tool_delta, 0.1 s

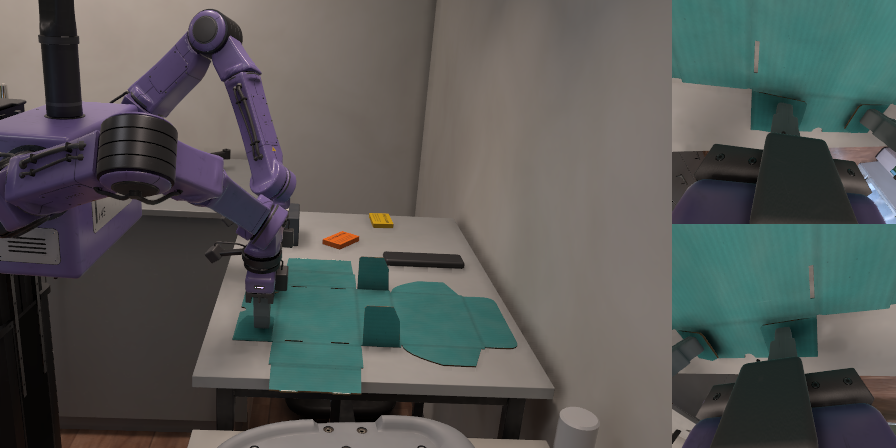R -104 582 1108, 0 98 18, 1 18 -98, 0. L -105 576 1264, 0 99 -17, 1 -17 -99, 0. Base. Camera 603, 2 33 94, 100 -6 0

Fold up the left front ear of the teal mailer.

R500501504500500500500 L500500511500500500500 B500500500
